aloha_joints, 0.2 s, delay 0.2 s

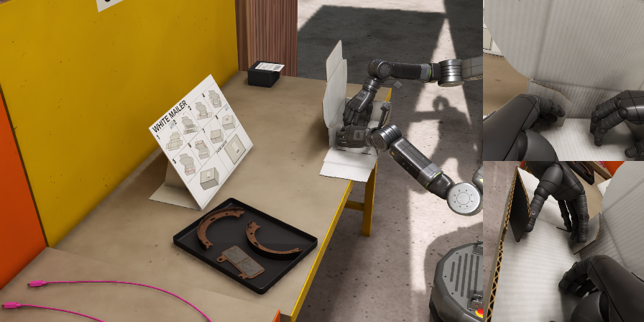R joints 69 18 -54 70 70 -69 -23, 607 -34 817, 1 0 -100, 47 88 1, 46, tips 15 18 124, 21 78 125, 4 81 125, -13 82 122, -27 83 109. L joints 38 27 -27 96 52 -48 50, 596 79 843, 11 -81 -57, -99 -10 -5, 92, tips 15 6 124, 22 -100 126, 4 -100 125, -12 -101 122, -28 -101 104. Torso joints 213. Base. Camera 263 1812 1810, 35 -78 -52, -92 -39 -5
[0.662, 0.466, -0.470, 1.676, 0.913, -0.838, 0.875, 0.95, 0.015, 0.006, 0.124, 0.022, -0.100, 0.126, 0.004, -0.100, 0.125, -0.012, -0.101, 0.122, -0.028, -0.101, 0.104, 1.212, 0.319, -0.944, 1.229, 1.219, -1.200, -0.407, 0.48, 0.015, 0.018, 0.124, 0.021, 0.078, 0.125, 0.004, 0.081, 0.125, -0.013, 0.082, 0.122, -0.027, 0.083, 0.109, 0.213, 0.000, 0.000, 0.000]

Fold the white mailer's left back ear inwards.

[0.669, 0.492, -0.467, 1.670, 0.962, -0.835, 0.829, 0.90, 0.015, 0.002, 0.125, 0.021, -0.097, 0.126, 0.004, -0.096, 0.125, -0.012, -0.097, 0.122, -0.028, -0.098, 0.105, 1.197, 0.321, -0.953, 1.222, 1.213, -1.195, -0.416, 0.54, 0.015, 0.014, 0.124, 0.021, 0.080, 0.125, 0.004, 0.081, 0.125, -0.013, 0.083, 0.122, -0.027, 0.084, 0.109, 0.213, 0.000, 0.000, 0.000]
